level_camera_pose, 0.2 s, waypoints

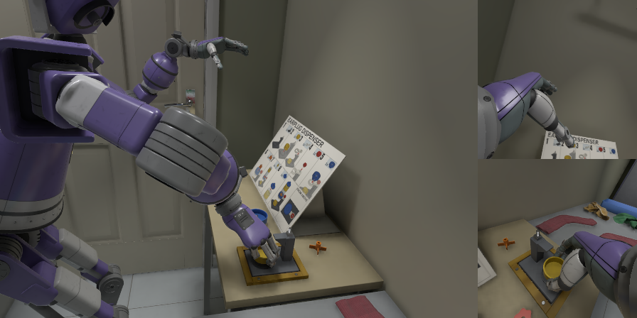R 87 486 560, 30 93 22, 59 0 -80, 48, tips 16 15 124, 23 78 125, 6 78 125, -10 42 58. L -17 80 1060, 70 41 -58, -71 52 -48, 96, tips 15 12 123, 21 -106 124, 4 -106 125, -13 -107 122. Base. Camera 532, 2 40 92, 100 -6 0
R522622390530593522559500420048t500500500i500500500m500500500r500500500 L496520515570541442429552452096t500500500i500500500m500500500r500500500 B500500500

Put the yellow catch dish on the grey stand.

R522624390531593522559500419033t500506499i500497499m500497499r500499501 L496520515570541442430552452096
